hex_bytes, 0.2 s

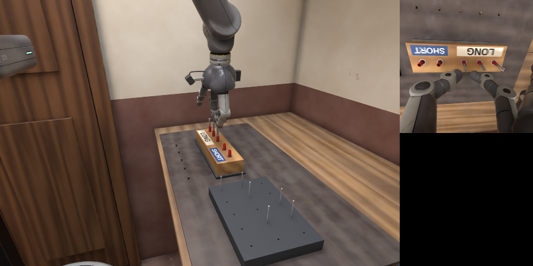R 49 258 710, -3 99 12, -25 -12 96, 12, tips 0 -19 176, 30 121 160, 0 17 178, -30 121 160. Camera 397, -1 40 92, 100 3 0

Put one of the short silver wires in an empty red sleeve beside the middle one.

819665747800800800EA980080080080080E7FE800800800800800800
